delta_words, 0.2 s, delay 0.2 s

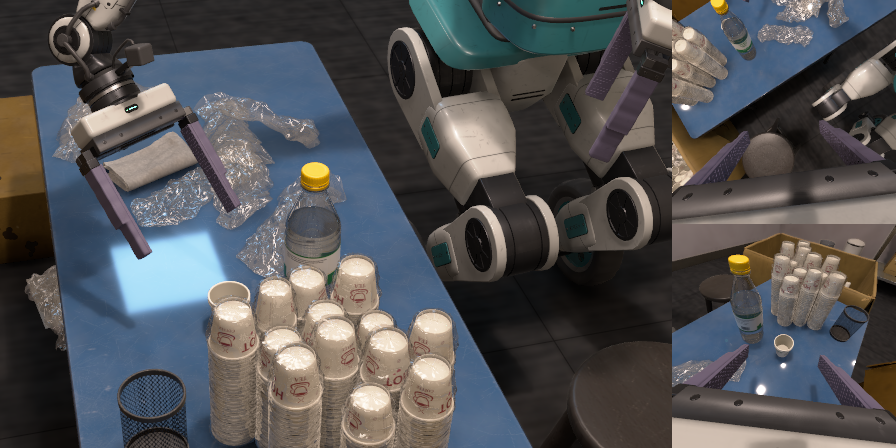R -146 818 1046, 53 67 -52, -70 0 -71, 128. L 345 676 1096, -26 97 4, 15 0 99, 128. Camera 1387, 3 61 79, 100 -4 0

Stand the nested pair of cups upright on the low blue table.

done
